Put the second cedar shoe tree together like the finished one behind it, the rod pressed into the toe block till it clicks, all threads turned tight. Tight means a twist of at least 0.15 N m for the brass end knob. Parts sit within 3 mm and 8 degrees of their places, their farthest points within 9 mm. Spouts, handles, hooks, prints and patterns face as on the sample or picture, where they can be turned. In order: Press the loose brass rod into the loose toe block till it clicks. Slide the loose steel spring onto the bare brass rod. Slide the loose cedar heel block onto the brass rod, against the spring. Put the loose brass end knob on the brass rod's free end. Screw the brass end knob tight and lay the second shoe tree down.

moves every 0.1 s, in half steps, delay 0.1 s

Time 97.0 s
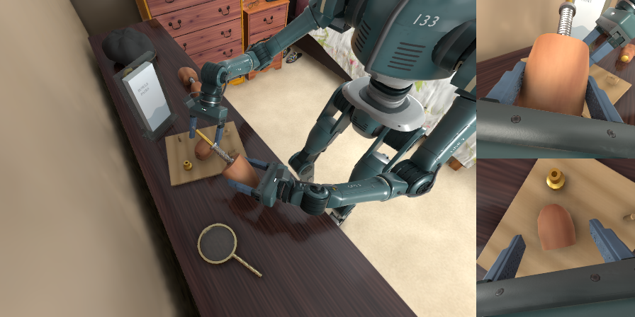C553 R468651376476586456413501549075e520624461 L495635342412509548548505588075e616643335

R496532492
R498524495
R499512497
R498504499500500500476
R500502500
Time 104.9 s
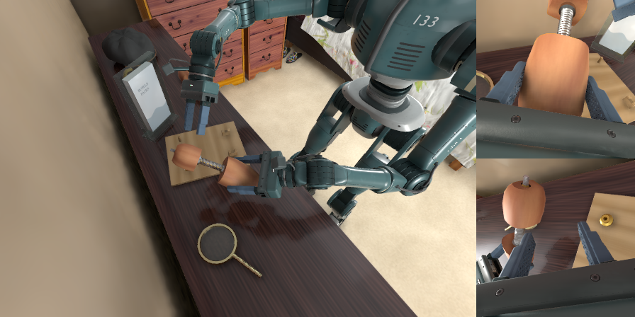C553 R467618360483568429428540556058e504588469 L492629334406527520519493598075e614642336

R466592534479464545500
R465592530482472553500
R470582523487480551500
R477570515491486546500
R484548509496490535500
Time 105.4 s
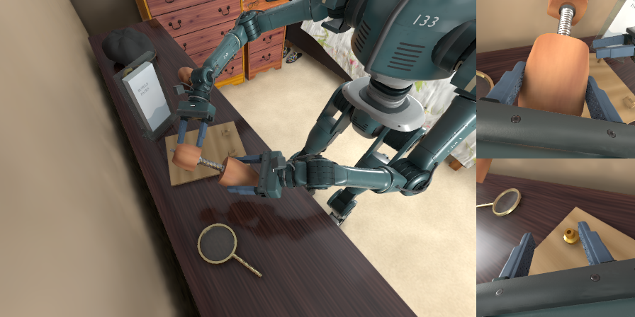C553 R459641367476547415406509532058e511605477 L492629334406527520519493598075e614642336

R492528505499494521500
R495512502
hold
R500498500499500502500
hold
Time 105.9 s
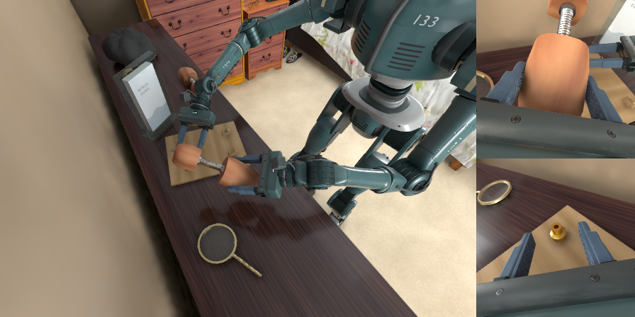C553 R458645368474544414404501529058e512609477 L492629334406527520519493598075e614642336

hold
R498508493
R497516486
R493530474
R489540466502500501485
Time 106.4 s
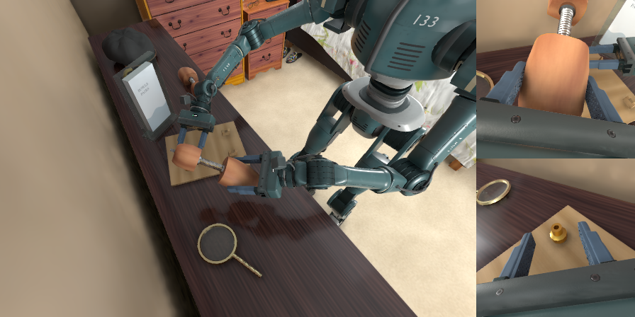C553 R456650364474544414404500529058e513611473 L492629334406527520519493598075e614642336

R492542465
R493532472
R496518483
R498508493500500500477
R499504497
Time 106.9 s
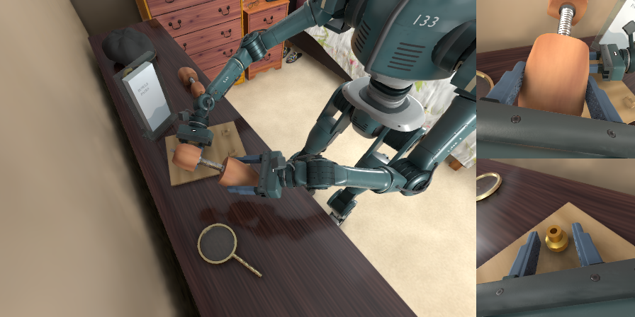C553 R455656359474545414404500529034e514615464 L492629334406527520519493598075e614642336

hold
hold
hold
R500494500
R500484500500500500490
R499466497501500503500 L500498500
